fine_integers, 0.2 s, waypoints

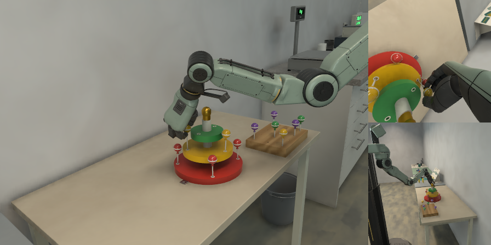R 555 498 170, 56 -55 -62, 11 79 -60, 21, tips 19 35 149, 31 76 150, 8 75 150, -13 52 68. Camera -224 1068 547, 76 -55 -35, -60 -80 -6
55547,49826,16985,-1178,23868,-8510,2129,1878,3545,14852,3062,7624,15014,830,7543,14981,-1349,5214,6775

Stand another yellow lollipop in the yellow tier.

55344,50099,15683,-1192,23867,-8498,713,1932,4831,14535,2970,7081,14812,806,6988,14764,-1347,5155,6778
